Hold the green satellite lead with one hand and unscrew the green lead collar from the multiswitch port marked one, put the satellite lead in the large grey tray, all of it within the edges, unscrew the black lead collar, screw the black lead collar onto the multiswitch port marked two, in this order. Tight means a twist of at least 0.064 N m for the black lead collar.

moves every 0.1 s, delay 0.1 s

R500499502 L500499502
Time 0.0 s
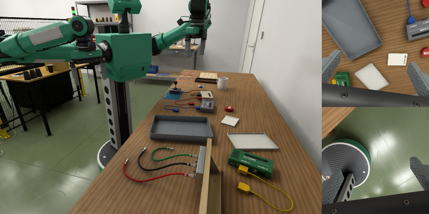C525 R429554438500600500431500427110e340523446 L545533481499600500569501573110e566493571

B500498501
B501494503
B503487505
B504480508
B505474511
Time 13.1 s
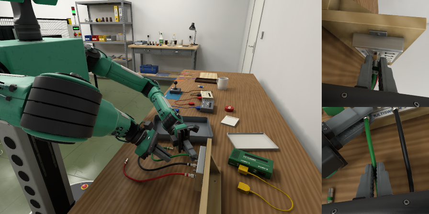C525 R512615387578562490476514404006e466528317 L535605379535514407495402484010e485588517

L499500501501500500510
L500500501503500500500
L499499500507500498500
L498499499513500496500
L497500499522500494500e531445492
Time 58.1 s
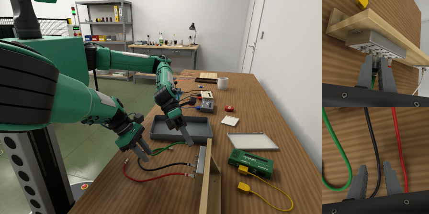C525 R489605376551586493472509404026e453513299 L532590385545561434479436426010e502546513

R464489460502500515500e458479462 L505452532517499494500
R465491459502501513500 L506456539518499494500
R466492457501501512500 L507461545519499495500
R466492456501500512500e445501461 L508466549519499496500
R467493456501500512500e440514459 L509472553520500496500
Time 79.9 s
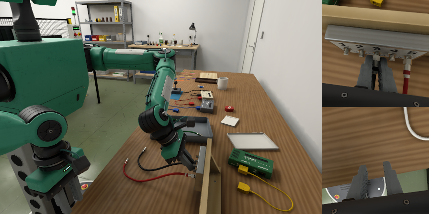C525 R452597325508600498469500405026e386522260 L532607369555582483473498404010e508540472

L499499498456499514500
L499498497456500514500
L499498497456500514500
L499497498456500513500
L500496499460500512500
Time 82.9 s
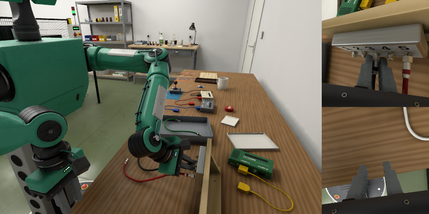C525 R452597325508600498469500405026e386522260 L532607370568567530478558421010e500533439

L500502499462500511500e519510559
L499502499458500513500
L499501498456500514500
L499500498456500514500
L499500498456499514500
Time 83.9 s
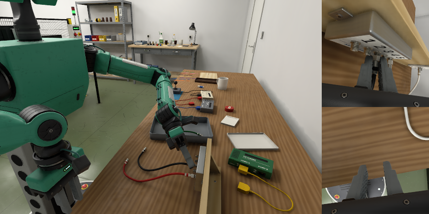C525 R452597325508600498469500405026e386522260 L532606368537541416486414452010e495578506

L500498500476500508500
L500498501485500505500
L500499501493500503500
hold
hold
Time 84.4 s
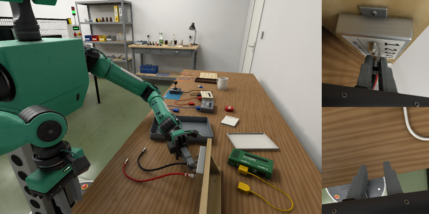C525 R452597325508600498469500405026e386522260 L532605368534515407494402482010e486592508

L500499501500500500510
L500499500502500499500
L500499500507500498500
L498500501513500497500
L497500502524500493500e529453493
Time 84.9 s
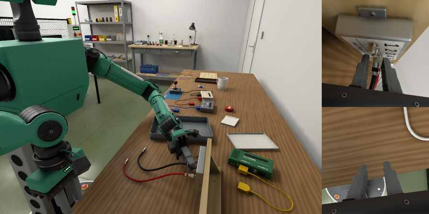C525 R453597325508600498469500405026e386522260 L532605368534519408493403477020e488589507

L497501502535499489500
L497502502544499487500e538425464
L497503504551500485500
L498502505554500484500
L500500505555500484500
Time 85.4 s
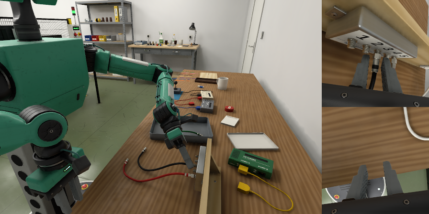C525 R453597325508600498469500405026e386522260 L531607368543565438478441423020e505557494

L500499505555499484500
L499498504553499485500
L500497503548499486500
L501496502542499488500
L502497501530499491500
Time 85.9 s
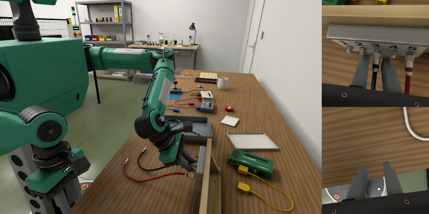C525 R452597325508600498469500405026e386522260 L532607371565573519476544413020e502533443

L501498500518500494492
hold
L499500500500500500500
L499500501494500502495
L499500500489500503500
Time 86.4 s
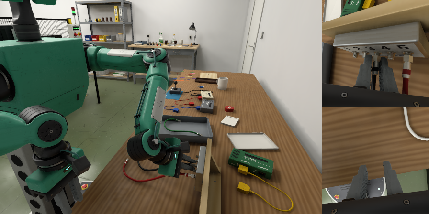C525 R452597325508600498469500405026e386522260 L532607371569563534480563425010e500533437

L499501500480500506500
L499501500470500509500
L499502499462500511496
L499501498458500513500
L499500498456500514500e510528571
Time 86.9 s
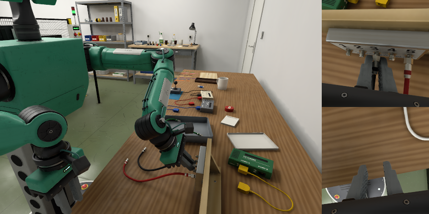C525 R452597325508600498469500405026e386522260 L532607370559580496474515405010e508538464

L499500498456500514500
L499499498456500514500
L499498497456500514500
L499498497456499514500
L499497498456499514500
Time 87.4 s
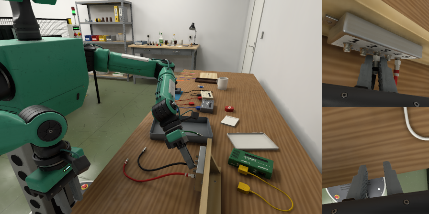C525 R452597325508600498469500405026e386522260 L532606368541562433479435427010e503563499

L499496499460500513500
L500496500467500511500
L500497501476500507500
L500498501485500505510
hold
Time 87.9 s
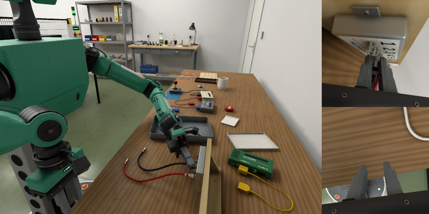C525 R452597325508600498469501405026e386522260 L532605368534518408493402479010e486591508

L500499501501499500500
L499500501507499498500
L498500500513500496500
L497500500524500493500
L497502502535500490500e539434482
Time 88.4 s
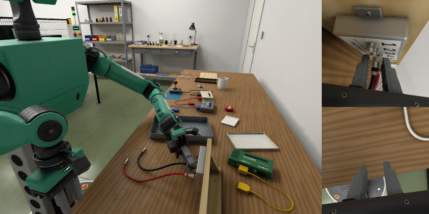C525 R452597325508600498469500405026e386522260 L532606368535527410491406468020e494580506

L497502503545500487500e538428465
L497503504551500485500
L498501505554500484500
L499501505555500484500
L500500505554499484500
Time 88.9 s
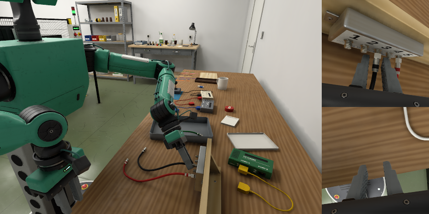C525 R452597325508600498469500405026e386522260 L531607369547574452475459412020e507550487

L500498504553499484500
L500497503549499486500
L501496502542499488500
L502496501530500491500
L501498500518500494492
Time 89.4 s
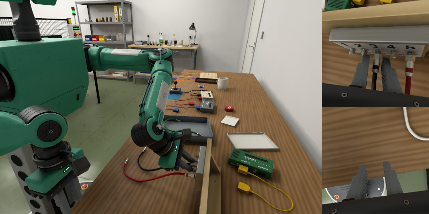C525 R452597325508600498469500405026e386522260 L532607371568568529478556420020e501534439

hold
L499500500500500500500
L499500501494500502495
L499501500489500503500
L499501500480500506500e512499528
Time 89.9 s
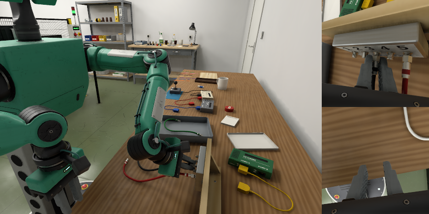C525 R452597325508600498469500405026e386522260 L532607370569565532479560423010e501534439

L499501500470500509500
L499502499462500512496
L499501498458500513500
L499501498456500514500
L499500498456500514500
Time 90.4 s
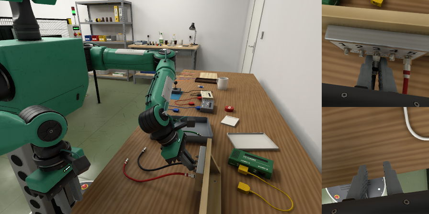C525 R452597325508600498469500405026e386522260 L532607369555581483473498404010e508541472

L499499498456500514500
L499499497456499514500
L499498497456499514500
L499497498456500514500
L499497498460500513500
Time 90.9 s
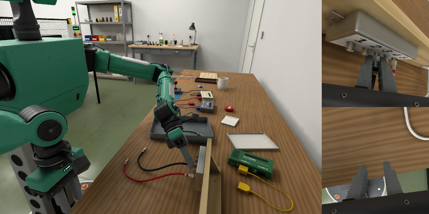C525 R452597325508600498469500405026e386522260 L532606368539551423482423439010e499571503

L499497499466500511500
L500497500476500508500
L500498501486500505500
L500499501493500502500
hold
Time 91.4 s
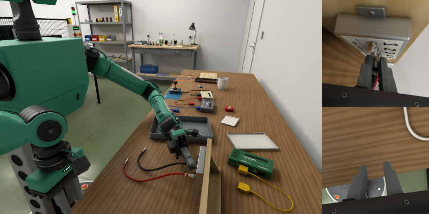C525 R452597325508600498469500405026e386522260 L532605368534515407494402482010e486592508

hold
L500499501501500500510
L500499501503500500500
L499499501507499498500
L498500501513500496500
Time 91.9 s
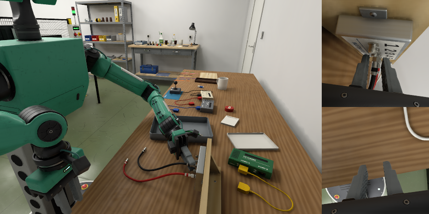C525 R452597325508600498469500405026e386522260 L532605368534516407494402481020e487591508

L497500500524500493500
L498501501535500489500e538436481
L497502502545500486500
L497503504551500485500e533425446
L498501505554499484500e523431430
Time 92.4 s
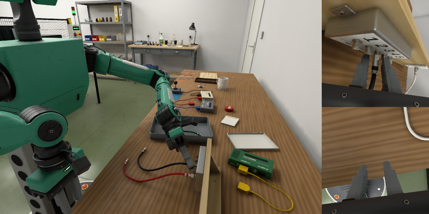C525 R452597325508600498469500405026e386522260 L531606368541560432479433429020e505557494

L499502506555499484500
L499499505554499484500
L499498504553499485500
L500497503549499486500
L501497502542499488500
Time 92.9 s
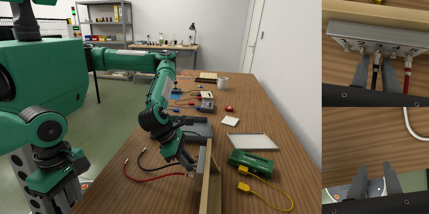C525 R452597325508600498469500405026e386522260 L531607370560580500474519405020e507537459

L502497501529499491500
L501498501518500495492
L500499501508500498500
L499500501500500500495
L499500500494500501500
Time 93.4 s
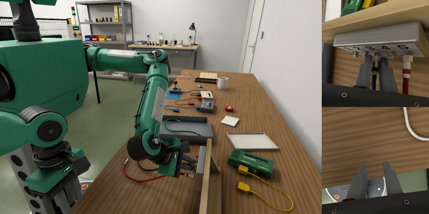C525 R452597325508600498469500405026e386522260 L532607371569563536480564426010e499534436

L499500501489500503496
L499501500479500506500e513500530
L499501499470500509496
L499502499463500511500
L499501498458500513500
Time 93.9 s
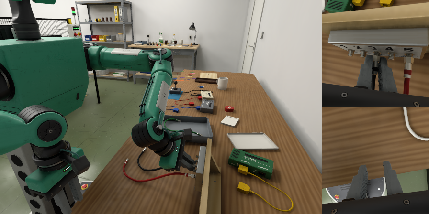C525 R452597325508600498469500405026e386521260 L532607370563577509475531409010e506536456

L499501498456500514500
L499500498456500514500
L499499498456500514500
L499499497456500514500
L499498497456499514500
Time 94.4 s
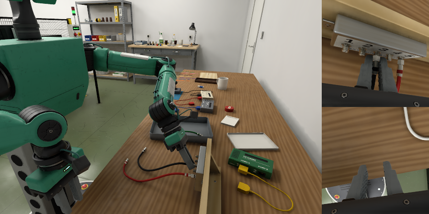C525 R452597325508600498469500405026e386521260 L532607369546573450475456414010e507551488

L499497498456499514500
L500496498460500513500
L500496499466500511500
L500497500476500508500
L500498501485500505510
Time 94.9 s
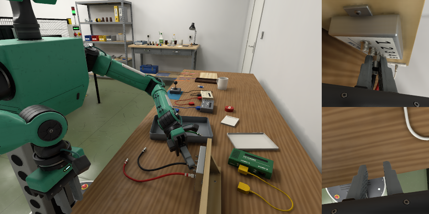C525 R452597325508600498469500405026e386521260 L532605368534522409492404474010e488589507

hold
L499500501501500500500
L499499501507500498500
L498500501513500496500
L497500500524500493500
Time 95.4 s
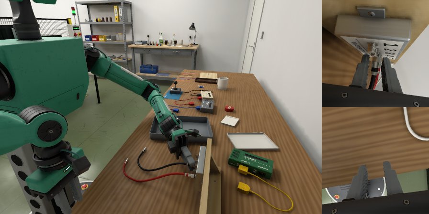C525 R452597325508600498469500405026e386521260 L532605368534521408492403475020e490586508

L497501501535499490500e540434481
L498502502544499487500
L497504504549500485500
L499501505552500484500
L499501506554499485500
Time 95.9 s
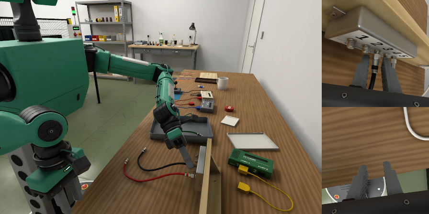C525 R452597325508600498469500405026e386522260 L531607369545569443476448418020e508549487

L500499505555499485500
L499499504554500484500
L500498503549500485500
L501496502543499487500
L502496501531499491500
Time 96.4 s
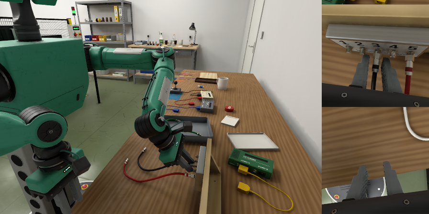C525 R452597325508600498469500405026e386522260 L532607371565574518476543413020e502532443

L500498500519499495492
L500499501508500498500
L499500501501500499495
L500500501495500501500
L500500501490500503496
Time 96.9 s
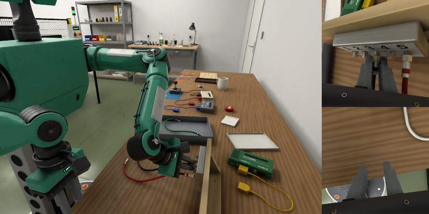C525 R452597325508600498469500405026e386522260 L532607371570563535480564425011e499532436

L500501500480500506500
L499501499471500509496
L500502499463500511500
L499501498458500513500
L499501498456500514500e512525574
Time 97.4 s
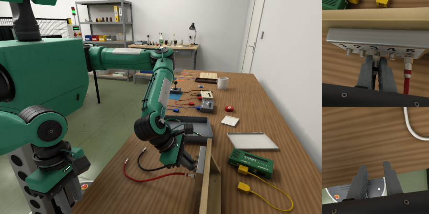C525 R452597325508600498469500405026e386522260 L532607370561579504474525407010e506534455

L499500498456500514500
L499499498456500514500
L499499497456499514500
L499498497456499514500
L500497497456500514500
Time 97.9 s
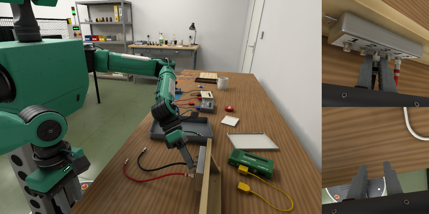C525 R452597325508600498469500405026e385523260 L532606368543567439477443421010e506554493

L500496498460500513500
L500496499465500511500
L500497500475500508500
L501498501484500505500
L501498501492499503500
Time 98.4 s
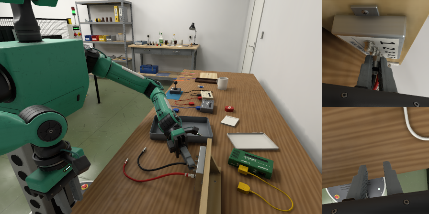C525 R452597325508600498469500405026e385523260 L532605368534519408493403478010e487591508

L501499501
hold
hold
L501499501501500500510
L500499501502500499500
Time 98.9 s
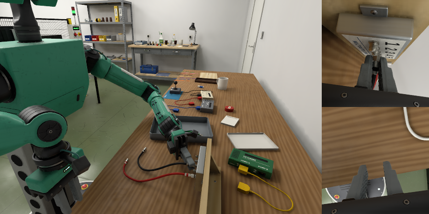C525 R452597325508600498469500405026e385523260 L532605368534515407494402482010e486593508

L499499501506500498500
L498499500512500496500
L498500500524500493500e529450491
L497502501535499490500
L497502503545499487500e538423464
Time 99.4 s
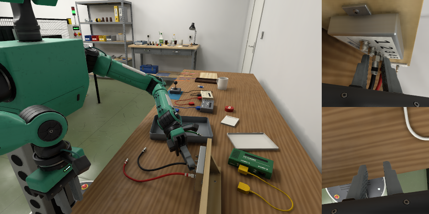C525 R453597325508600498469500405026e386522260 L531606368537542417485415450020e498573504

L497504505551500485500
L499502505554500484500
L500500505555500484500
L499499505555499484500
L499498505553499484500
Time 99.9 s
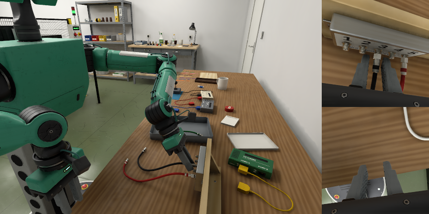C525 R452597325508600498469500405026e386522260 L531608370556581484473500404020e508538468

L500497504548499486500
L501496502542499488500
L501497501530499491500
L501498500518500494492
hold
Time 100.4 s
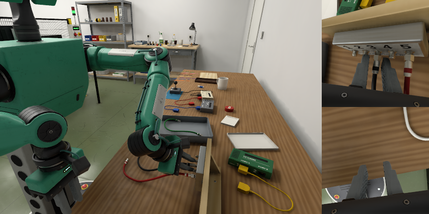C525 R452597325508600498469500405026e386522260 L532607371570563534480563425019e499533436

L499500500500500500500
L499500500494500502495
L499500500489500504500
L499500500480500506500
L499501499470500509500e517501544
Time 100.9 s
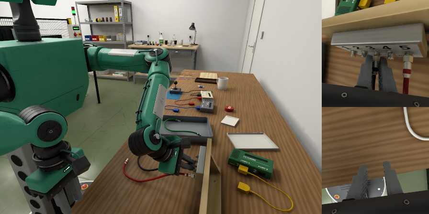C525 R452597325508600498469500405026e386522260 L532607370567571524477550417010e502533443

L499501499462500511496
L499501498458500513500
L499500498456500514500
L499500498456500514500
L499499497456500514500
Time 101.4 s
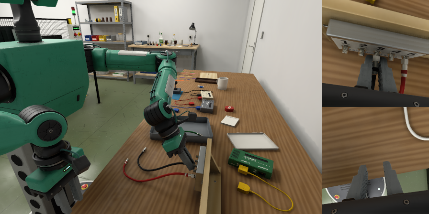C525 R452597325508600498469500405026e385523260 L532607369550578462473473408010e508544480

L499498497456499514500
L499497497456500514500
L499497498456500514500
L500496498460500513500
L500496500466500511500
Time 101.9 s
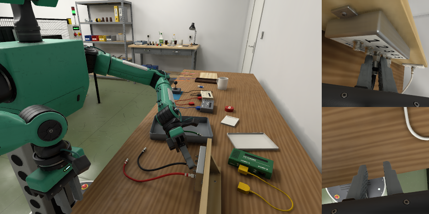C525 R452597325508600498469500405026e385523260 L532606368535535413487410458010e496578506

L500497501476499508500
L501498501486499505510
L500498501494500502500
L499500501500500500500
L499500501506500498500
